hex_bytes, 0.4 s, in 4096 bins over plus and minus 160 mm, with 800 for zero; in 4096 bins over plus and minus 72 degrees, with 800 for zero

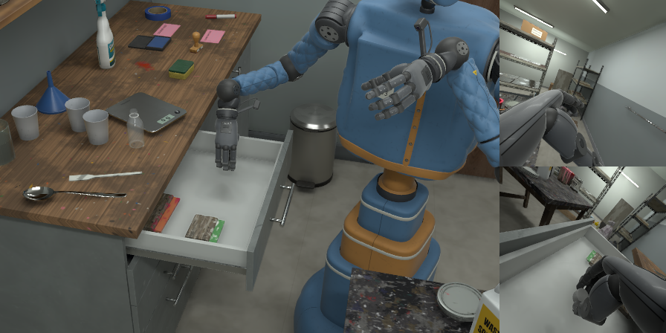R -34 1085 1566, 0 100 0, -7 0 -100, 19, tips 17 28 123, 25 64 125, 6 64 125, -14 58 121. L 264 608 1141, -90 43 -5, 7 24 97, 96, tips 17 13 122, 29 -106 123, 6 -107 125, -18 -107 121. Camera 1168, 1 57 82, 100 -2 0

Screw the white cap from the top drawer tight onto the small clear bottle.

7F97F763F800800800F4C80080080080080080080080080080080080098B797740800800800000800800800800800800800800800800800800
